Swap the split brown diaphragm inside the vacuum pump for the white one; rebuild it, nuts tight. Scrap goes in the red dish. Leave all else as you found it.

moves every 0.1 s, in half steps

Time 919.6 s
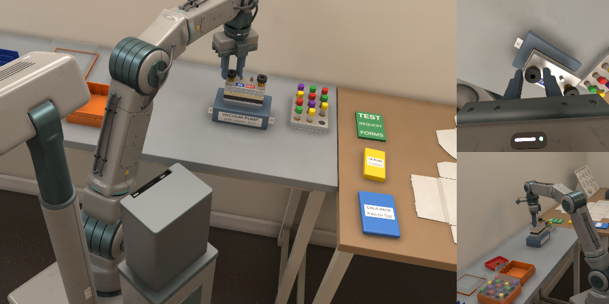C545 R520697527500600500590500544034e470644456

R500500500500376502500
R500500498500376502500
R500500500500378500500
R500500500500378500500
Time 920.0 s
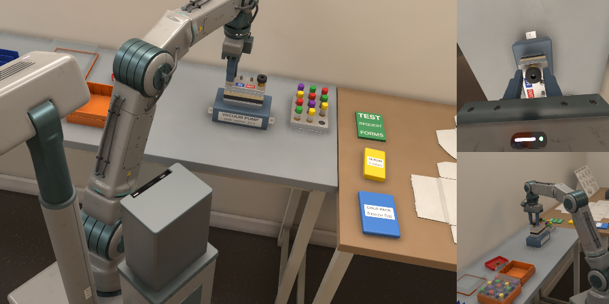C545 R520697527500600500511500599034e472643455

R500500500500378502500
R500500500500386502495
R500498500500428500500
R500498500500472500500
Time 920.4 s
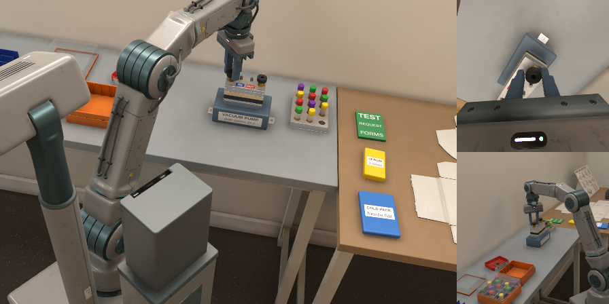C545 R520697527500600500448500585029e474643454

hold
hold
hold
R500500500500546500486
R500502500500590498500
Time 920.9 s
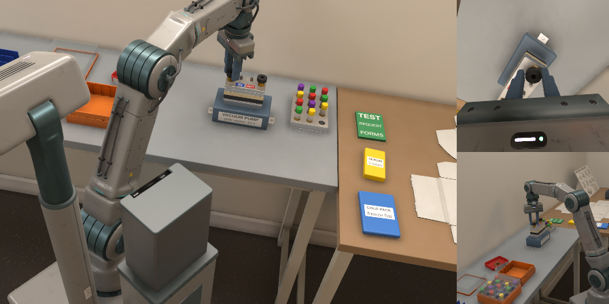C545 R520697527500600500458500591029e474644454

R500502500500608498500
R500500500500608498500
R500498500500608500500
R500498498500608500500
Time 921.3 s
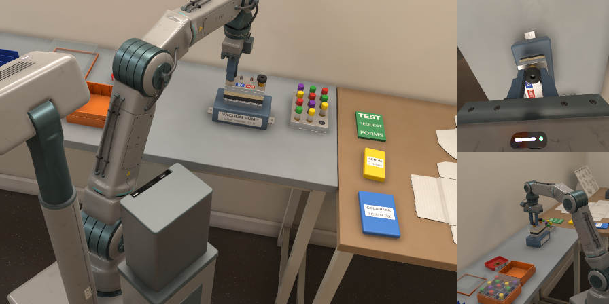C545 R520697528500600500535500594025e471644455

R500498498500608498500
R500498498500608498500
R500498498500608498500
R500498498500608498500
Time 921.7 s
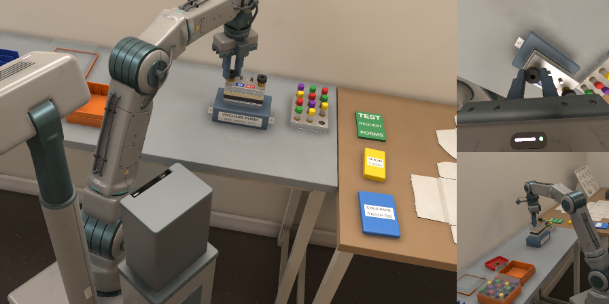C545 R520697528500600500587500550025e469644457

R500498500500610498500
R500498500500610498500
R500498500500608498500
R500498500500608498500
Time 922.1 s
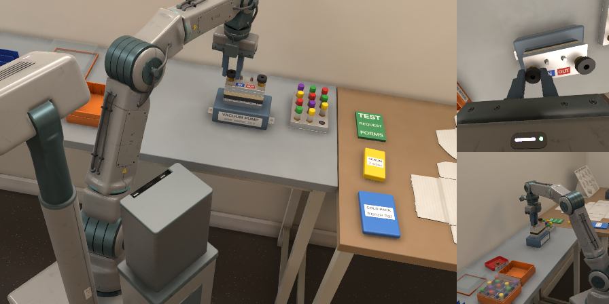C545 R520697528499600500593501464025e467644458

R502498500500608498500
R502498498498608496500e494502505
R502498498498610496500
R502498498500610498500
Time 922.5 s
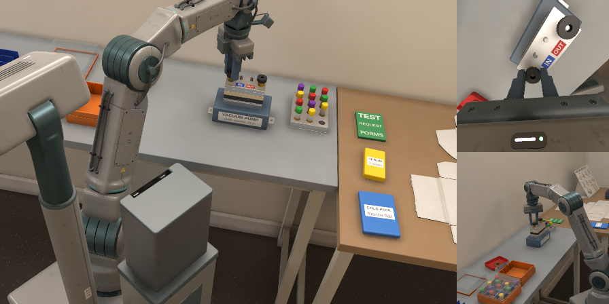C545 R520697528499600500539501408025e466644460

R502498498500608498500
R500498498498606498500
R500498498498596496500
R500498498498582496500
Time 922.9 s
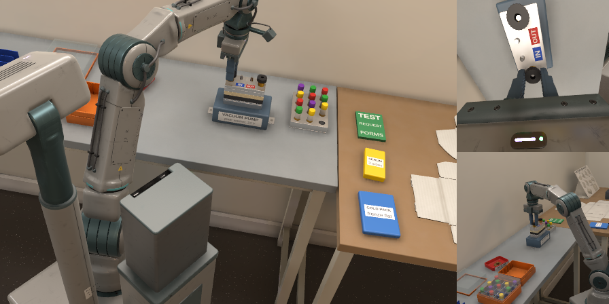C545 R520697528500600501465500406025e463645462

R500498498498564498500
R500498498500548500500
R500498498500526500500
hold
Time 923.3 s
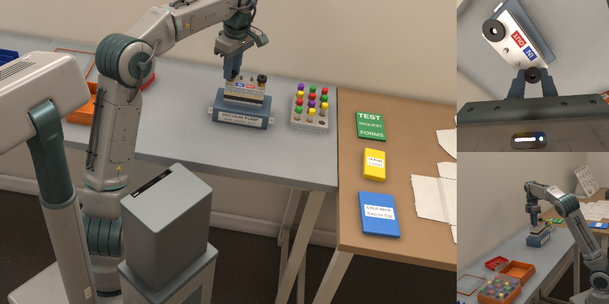C545 R520697528500600500434500425025e462646463

hold
R502498498500522500500
R502498498500546498500
R502498498500556498500
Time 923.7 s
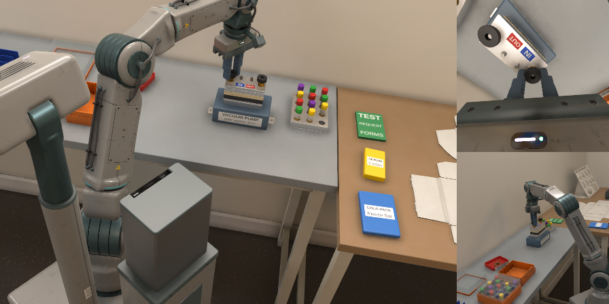C545 R520697528500600500423500436025e461646464

R500496498500558498500
R500496498500558498500
R500496498500554498500
R500496498500542500500
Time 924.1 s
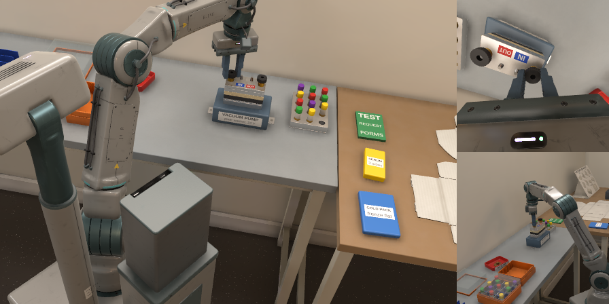C545 R521697528500600500404500472025e460647465

R500500498500496500500
hold
hold
hold
hold
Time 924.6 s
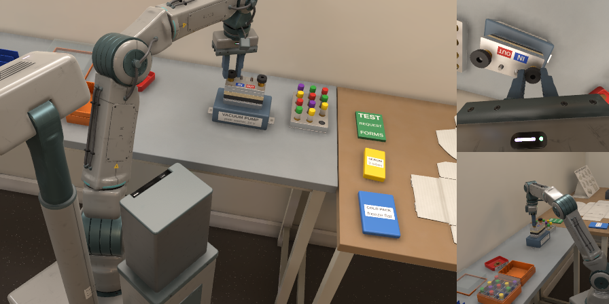C545 R521697528500600500404500472025e460647465

R500500498500526500500
R500500498500552500500
R500500498500558500500
R500500498498550498500
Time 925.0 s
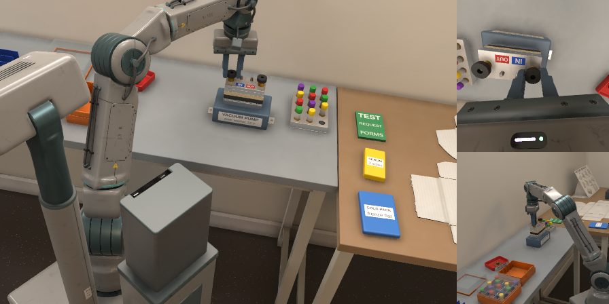C545 R521697528500600500400500498025e459647466

R500500498498532498500
hold
hold
R500500498500502500514
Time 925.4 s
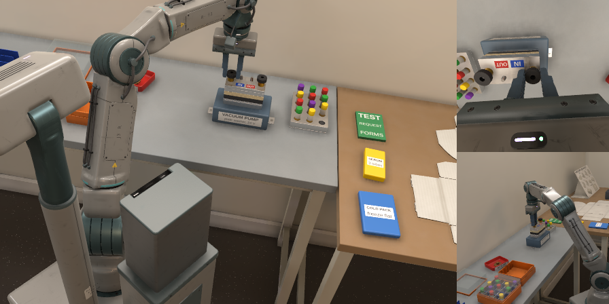C545 R521697527500600500401500511025e458648467

hold
hold
hold
R500496500
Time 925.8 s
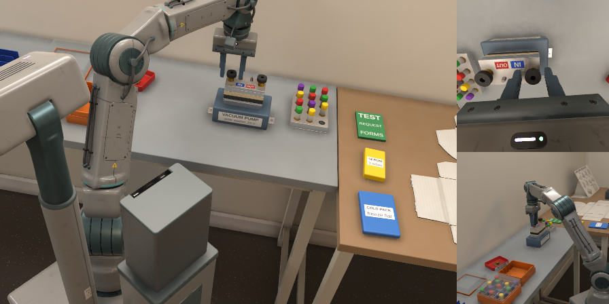C545 R521697527500600500401500512039e458647467

R500486500
R500470500500498500500
R500452498500486500500
R498438496500468500540
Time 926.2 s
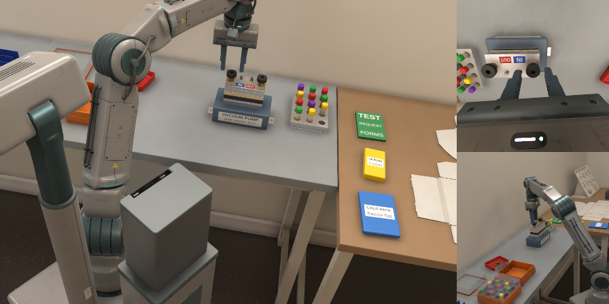C545 R521691527500600500400500508039e459647467

R497428488500442502540
R494426481500420502540
R492434469500410502531
R488444461500408502500
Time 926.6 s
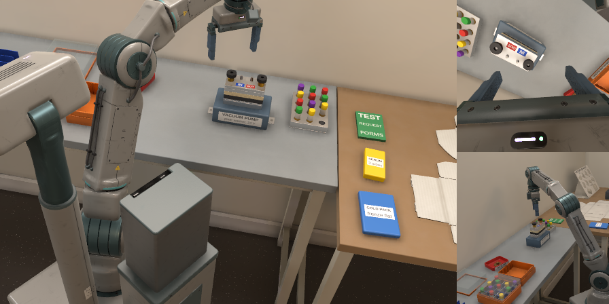C545 R519675522500600500414500449110e462645462

R485454453500408502500
R484464449500408500500
R482476444500408500500
R481488440498410500500
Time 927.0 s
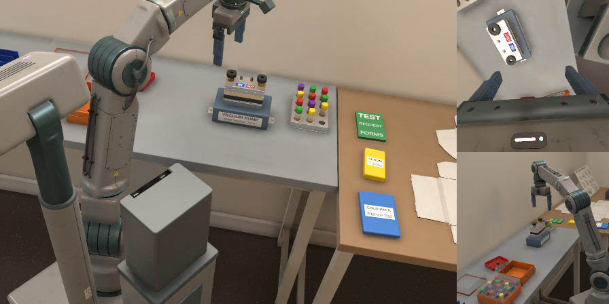C545 R515668511500600501465501406110e461640451

R481506436498412502500
R481522440500416502500
R487532457500434500500
R493532477500456500500
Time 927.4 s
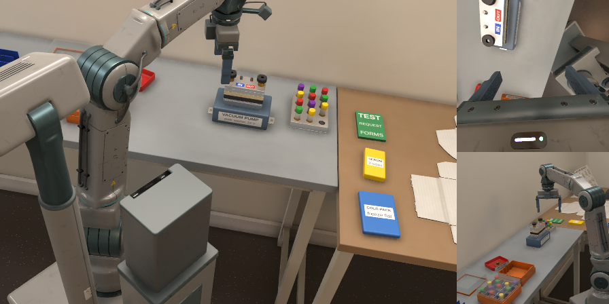C545 R512673500500600501518501402110e459636435

R497522494498478500500
R500508498
hold
R500500500
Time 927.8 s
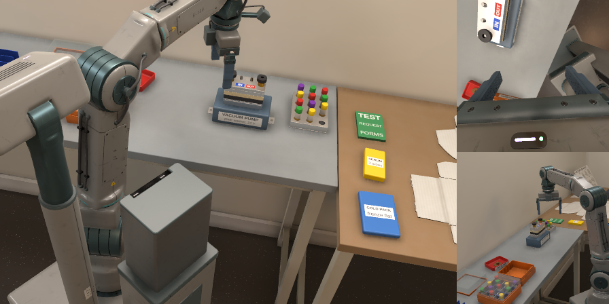C545 R512675500500600500524500403110e458635433

hold
hold
hold
hold
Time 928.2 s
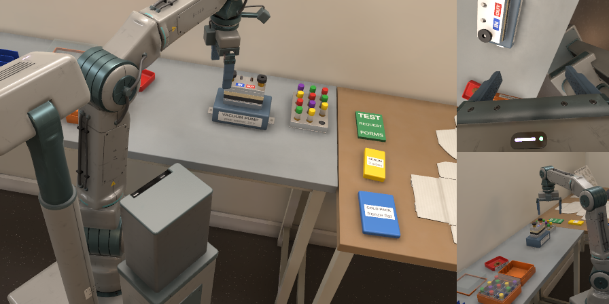C545 R512675499500600500524500403110e458635433

hold
hold
hold
hold
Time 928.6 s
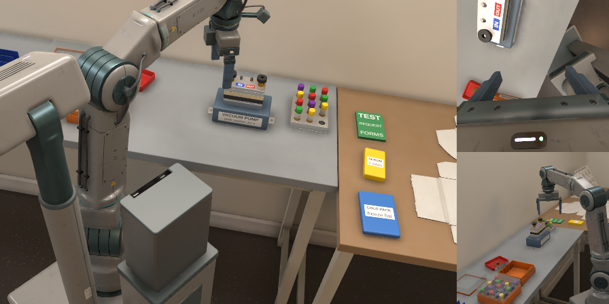C545 R512675499500600500524500403110e458635433

done
